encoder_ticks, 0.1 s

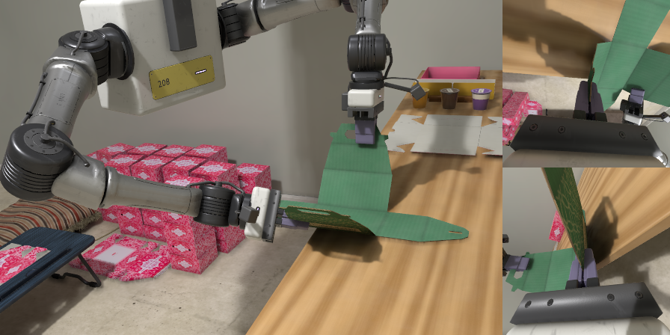R joints 69 49 -108 108 -42 -36 -10, 565 -151 811, 82 52 -21, 18 -61 -77, 1. L joints 105 21 -117 88 107 -62 78, 572 66 913, 4 -12 -99, 29 -95 13, 1. Torso joints 253. Base. Camera 1110 -820 1282, -65 66 -38, 73 67 -10
2832,2601,821,3276,1570,1638,1939,1,3245,2286,713,3055,3269,1341,2932,1,253,0,0,2048

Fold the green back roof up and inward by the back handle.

2878,2582,771,3295,1644,1593,1816,0,3242,2209,713,2980,3292,1271,2932,0,253,0,0,2048
